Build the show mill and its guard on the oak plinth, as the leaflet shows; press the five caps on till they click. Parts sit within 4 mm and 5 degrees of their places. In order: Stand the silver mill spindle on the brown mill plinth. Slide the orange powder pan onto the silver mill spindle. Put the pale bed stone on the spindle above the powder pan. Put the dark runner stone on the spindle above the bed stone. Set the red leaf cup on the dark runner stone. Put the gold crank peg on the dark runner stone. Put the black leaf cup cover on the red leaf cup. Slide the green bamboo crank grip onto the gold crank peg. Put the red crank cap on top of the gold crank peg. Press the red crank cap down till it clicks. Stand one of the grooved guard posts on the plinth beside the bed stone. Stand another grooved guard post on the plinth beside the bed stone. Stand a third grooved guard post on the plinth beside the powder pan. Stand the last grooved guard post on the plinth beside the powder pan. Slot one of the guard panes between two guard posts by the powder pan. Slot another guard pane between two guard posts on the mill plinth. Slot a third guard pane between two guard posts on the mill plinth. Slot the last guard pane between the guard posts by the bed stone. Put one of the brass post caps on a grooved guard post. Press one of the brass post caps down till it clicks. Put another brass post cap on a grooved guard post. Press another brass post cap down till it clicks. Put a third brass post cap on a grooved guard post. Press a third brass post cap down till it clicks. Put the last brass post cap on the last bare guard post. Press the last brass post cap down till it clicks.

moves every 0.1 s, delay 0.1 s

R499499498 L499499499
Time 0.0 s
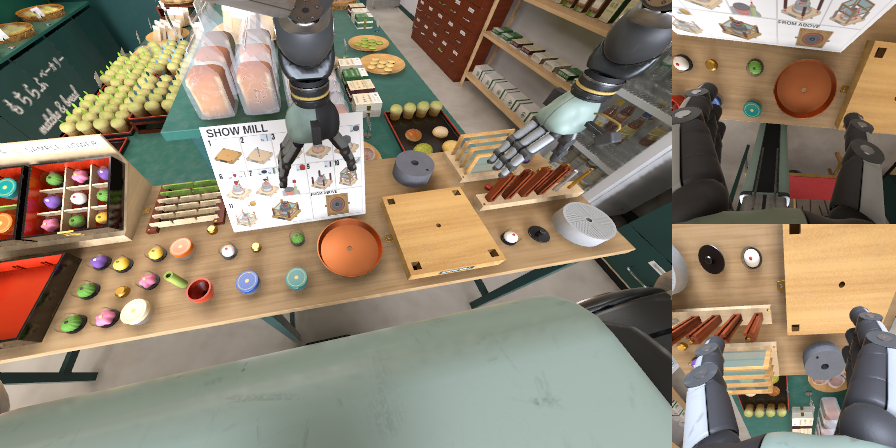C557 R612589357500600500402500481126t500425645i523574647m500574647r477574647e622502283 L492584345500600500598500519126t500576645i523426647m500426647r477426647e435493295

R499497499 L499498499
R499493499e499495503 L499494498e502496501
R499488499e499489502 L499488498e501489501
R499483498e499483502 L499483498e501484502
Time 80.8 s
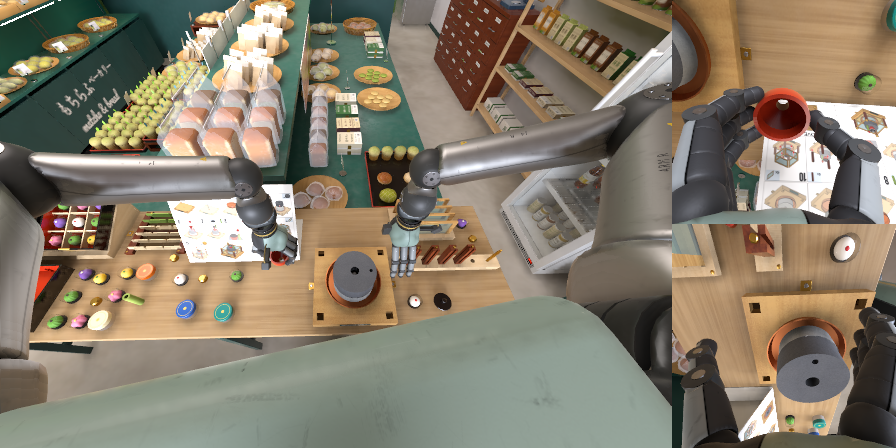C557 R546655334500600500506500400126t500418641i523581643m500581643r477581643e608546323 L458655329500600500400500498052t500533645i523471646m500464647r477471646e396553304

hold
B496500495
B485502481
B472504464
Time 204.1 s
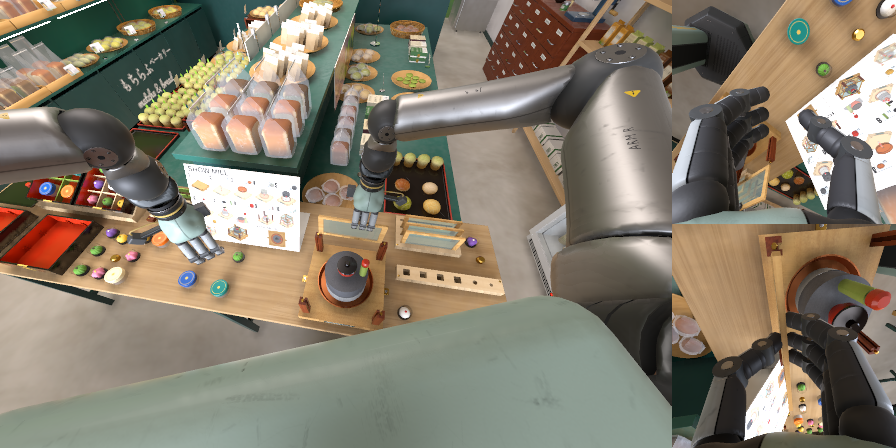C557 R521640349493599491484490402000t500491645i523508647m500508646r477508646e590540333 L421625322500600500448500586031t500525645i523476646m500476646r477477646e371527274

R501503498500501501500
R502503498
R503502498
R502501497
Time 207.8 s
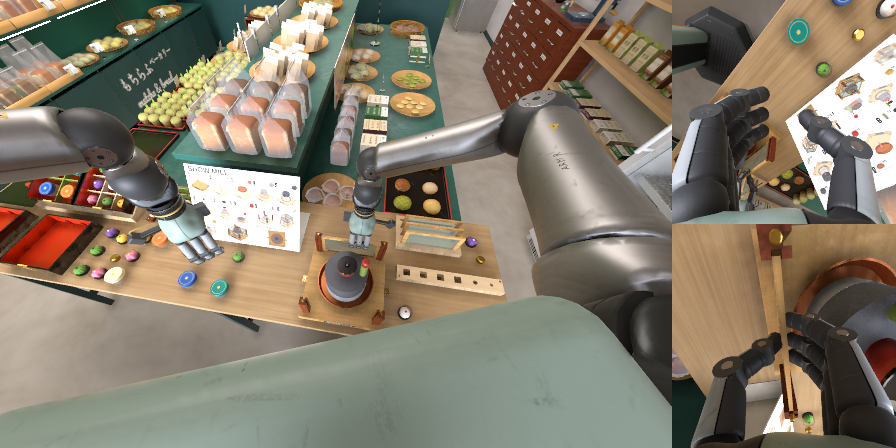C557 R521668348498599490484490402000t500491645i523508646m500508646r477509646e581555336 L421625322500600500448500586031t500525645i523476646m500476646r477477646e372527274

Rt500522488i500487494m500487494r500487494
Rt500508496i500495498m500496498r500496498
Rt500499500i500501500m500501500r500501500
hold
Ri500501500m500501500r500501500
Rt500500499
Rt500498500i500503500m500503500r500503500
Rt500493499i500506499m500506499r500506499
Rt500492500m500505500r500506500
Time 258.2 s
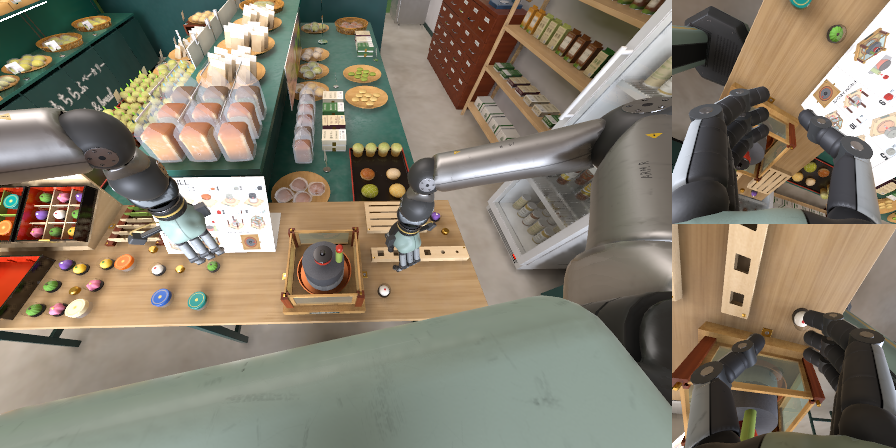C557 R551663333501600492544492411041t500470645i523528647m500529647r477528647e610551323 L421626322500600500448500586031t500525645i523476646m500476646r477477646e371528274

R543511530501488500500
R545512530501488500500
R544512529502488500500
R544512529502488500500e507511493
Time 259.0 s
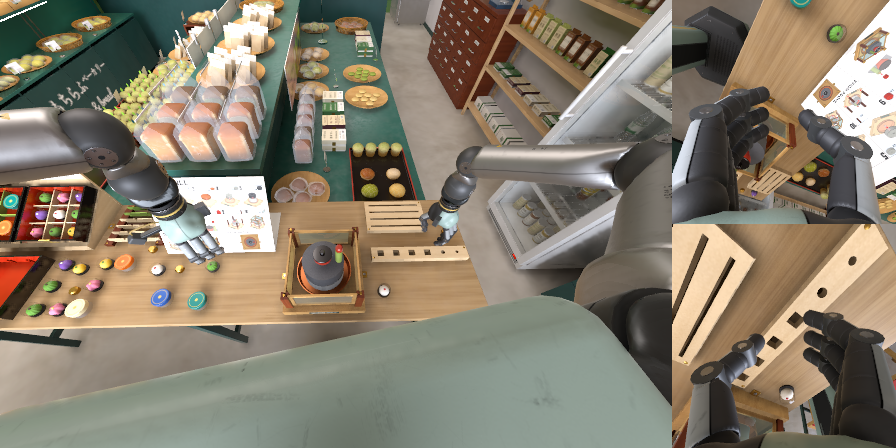C557 R590674361503600495573495432041t500470645i523528647m500529647r477528647e619557314 L421625322500600500448500586031t500525645i523476646m500476646r477477646e371528274

R538518526502489500500
R534518523502490499500
R527517519501492499500e483518510
R521515515501493500500e484520510
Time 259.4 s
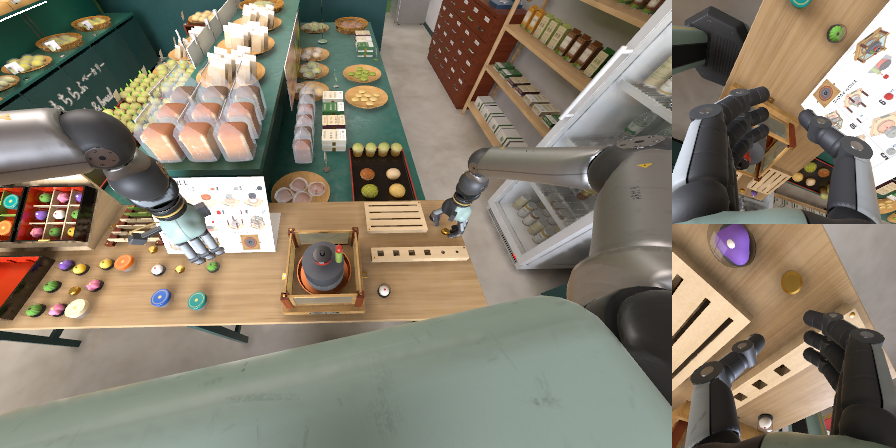C557 R607683372503600497583495445041t500470645i523528647m500529647r477528647e614562318 L421626322500600500448500586031t500525645i523476646m500476646r477477646e371528274

R516512510501495500500
R511508506501497499500
R506505503501498500500
hold
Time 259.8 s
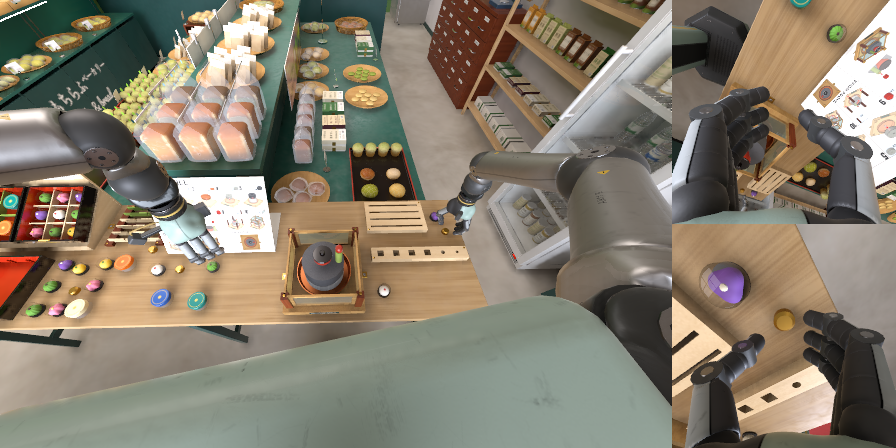C557 R615689378504600498587496451041t500470645i523528647m500529647r477528647e609568321 L421626322500600500448500586031t500525645i523476646m500476646r477477646e371528274

hold
hold
hold
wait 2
R498498498
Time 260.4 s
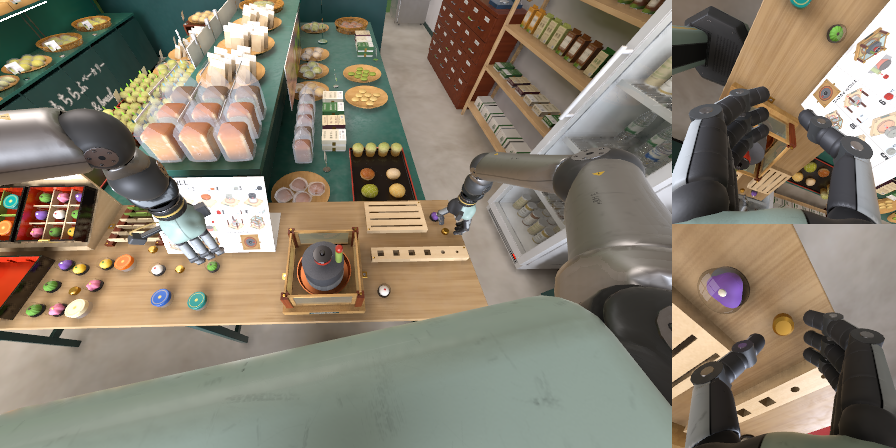C557 R616689378503600498588496452041t500470645i523528647m500529647r477528647e609569321 L421626322500600500448500586031t500525645i523476646m500476646r477477646e371528274

hold
hold
hold
R499506498
R499513497
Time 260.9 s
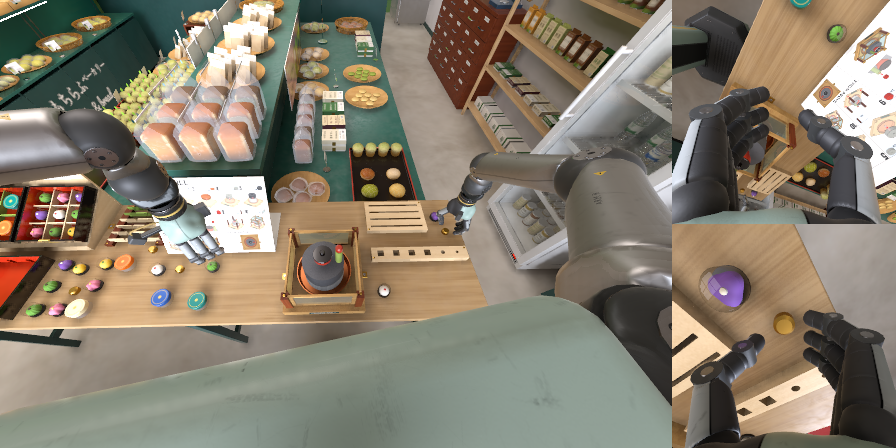C557 R615689378503600498588496452041t500470645i523528647m500529647r477528647e609569321 L421626322500600500448500586031t500525645i523476646m500476646r477477646e371528274

R499515497
R500514498t500502500i500498500m500497500r500498500
R500512499i500499500m500498500r500499500
R499510498t500505499i500497499m500497499r500497499
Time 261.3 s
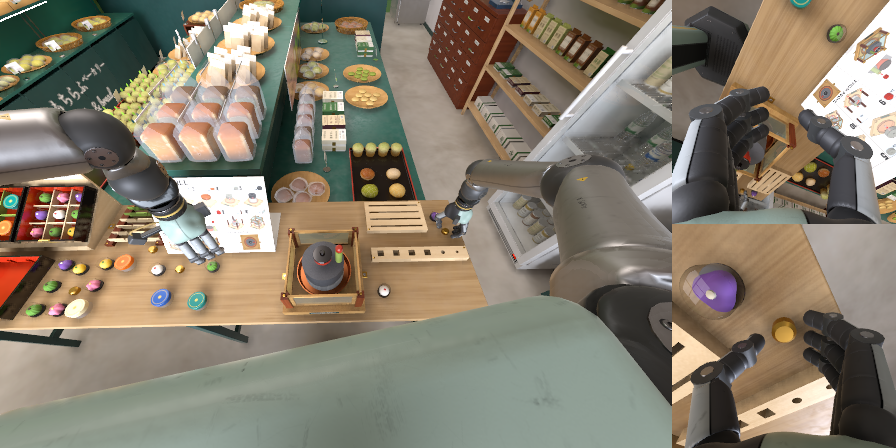C557 R615696378503600498588496452041t500470645i523528647m500529647r477528647e606574321 L421626322500600500448500586031t500525645i523476646m500476646r477477646e371528274

R500505498t500502500i500497500m500498500r500498500
Rt500503500i500498500
Rt500505499i500498500m500497500r500497500
Rt500508498i500497499m500495499r500496499
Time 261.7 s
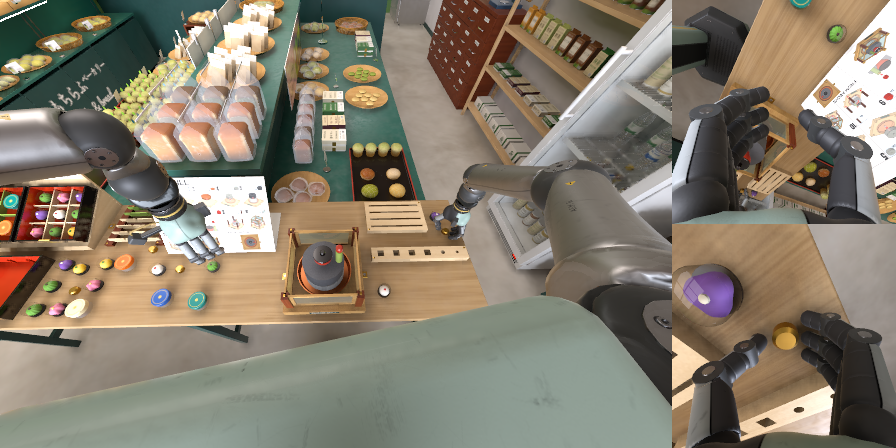C557 R615698378503600498588497452035t500473645i523525646m500526647r477526647e605576322 L421626322500600500448500586031t500525645i523476646m500476646r477477646e371528274

Rt500501500i500499500m500498500r500499500
Rt500502501i500496500m500496500r500496500
Rt500502501m500496500
Ri500496500m500495500r500496500
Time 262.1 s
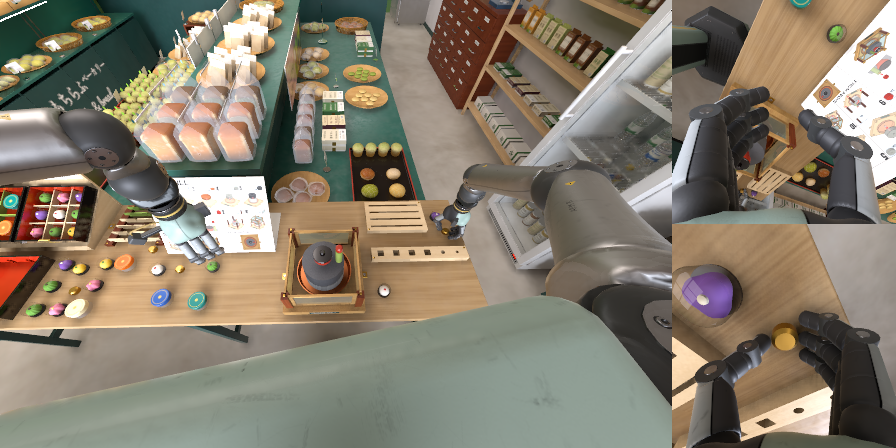C557 R615698378503600498588497452029t500477644i523524646m500523647r477523646e604576322 L421626322500600500448500586031t500525645i523476646m500476646r477477646e371528274

Rt500504500i500496500m500499500r500496500
Rt500499500i500496500r500496500
Ri500496500r500496500
Rt500501500i500501500m500497499r500501500
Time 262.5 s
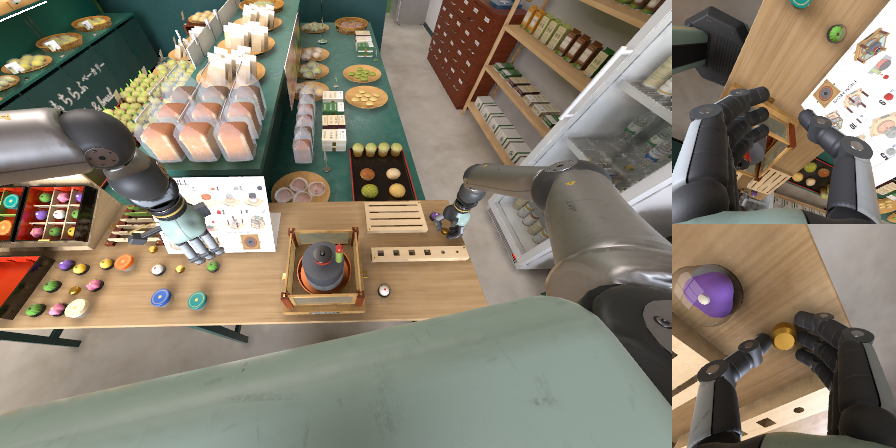C557 R615698378503600499588497452027t500477645i523519646m500522647r477519646e605576322 L421626322500600500448500586031t500525645i523476646m500476646r477477646e371528274

Rt500505499i500500499m500496499r500500499
Rt500508498i500499499m500495498r500499499
Rm500495499
R500500498
Rm500494499
Rt500505499r500499500
Rm500493498
R500498498 L498500499t500502500i500498500m500498500r500498500
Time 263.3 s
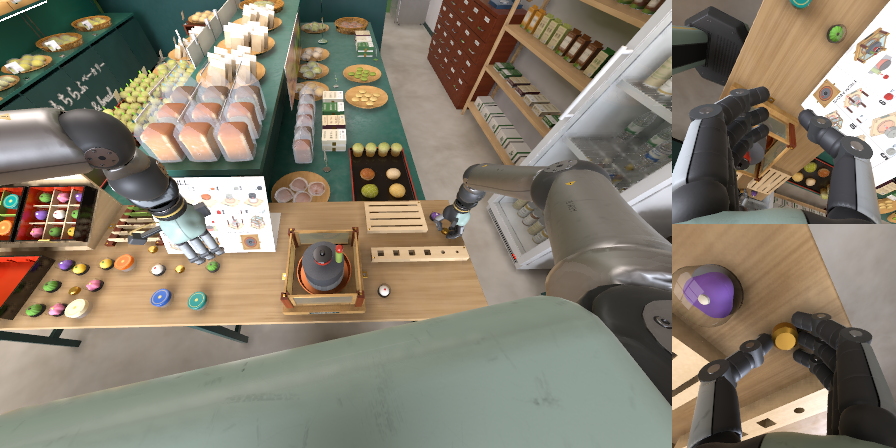C557 R615698378503600498588497452024t500479644i523517645m500522647r477516645e604576322 L421626322500600500448500586031t500525645i523476646m500476646r477477646e371528274

R498487498 L490507501t500505500i500495500m500495500r500495500
R494475498t500504499 L481516503
R482468495m500494498 L471524504
R469468492t500503500i500500501r500501501 L463530506e493513494
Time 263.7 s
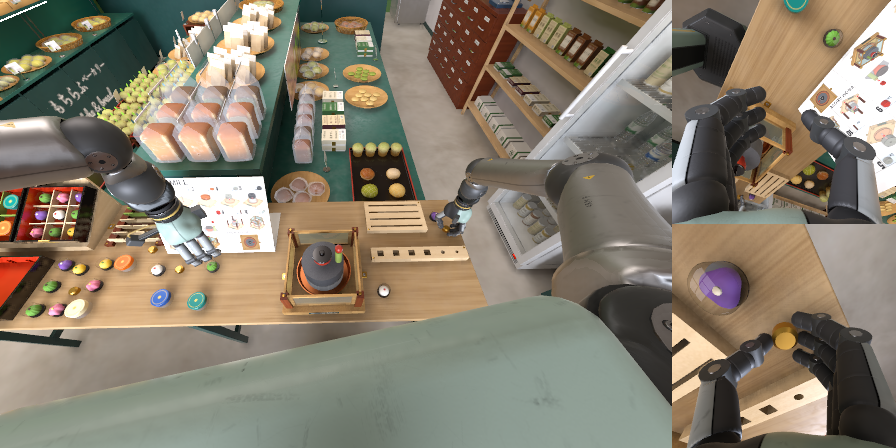C557 R613692377503600498588496452024t500479644i523517645m500522647r477516645e607571321 L415630324500600500448500586039t500529645i523472646m500472646r477473646e369530273

R459472491t500504499 L459533507e493517495
R454477491r500499500 L459532508e491524493
R452480490t500506498m500493498 L459533507
R451481490i500499499 L460534507e496524498
